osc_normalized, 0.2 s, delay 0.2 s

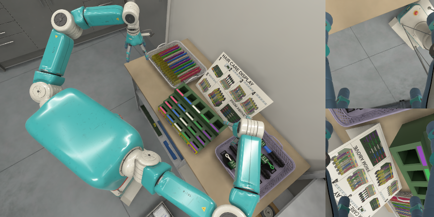R 416 -536 293, 44 -10 -89, 2 99 -10, 126, tips 0 -73 123, 72 0 123, 0 72 123, -72 0 123. L 487 119 348, 0 0 -100, 0 -100 0, 126, tips 0 73 123, 73 0 123, 0 -73 123, -73 0 123. Base. Camera -6 -357 981, 40 23 -89, 56 -83 4

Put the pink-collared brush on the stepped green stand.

[-0.144, -0.036, -0.017, -0.001, 0.190, 0.146, -1.00, 0.000, 0.000, 0.000, 0.000, 0.000, 0.000, 0.000, 0.000, 0.000, 0.000, 0.000, 0.000, 0.000, 0.000, 0.000, 0.000, 0.000, 0.000, -1.00, 0.000, 0.000, 0.000, 0.000, 0.000, 0.000, 0.000, 0.000, 0.000, 0.000, 0.000, 0.000, 0.000, 0.000, 0.000]
